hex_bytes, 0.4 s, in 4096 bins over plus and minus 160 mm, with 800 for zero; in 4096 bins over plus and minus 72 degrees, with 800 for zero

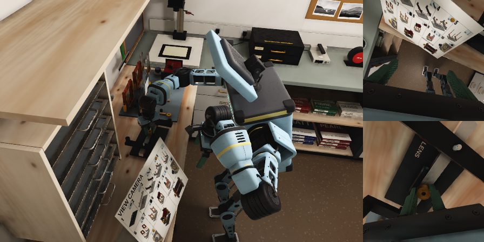R -144 1090 1083, 0 100 0, -85 0 -53, 27. L 94 822 704, -26 97 -1, -4 0 100, 110. Base. Camera 1175, 2 68 73, 100 -3 0

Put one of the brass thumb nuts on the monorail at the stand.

7FA7FB80A7FC804A7DD05800800800800800800000800800800
